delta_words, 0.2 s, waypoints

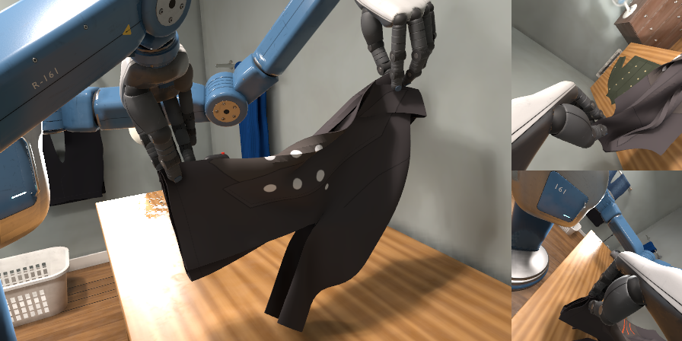R -150 165 589, 16 98 12, -41 -4 91, 3, tips 17 47 175, 28 69 178, 5 72 179, -17 70 173, -39 121 157. L 280 59 789, 20 98 5, -41 3 91, 1, tips 27 -53 177, 36 -78 180, 6 -73 178, -16 -65 171, -39 -72 155. Camera 572, -2 29 96, 100 5 0

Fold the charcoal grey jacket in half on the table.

R left 1 tipaway 0 close 3t508532488i500480491m502487493r500500500l500506498 L up 1 tipaway 0 close 1t500461483i492528488m501512494r500500500l500500500
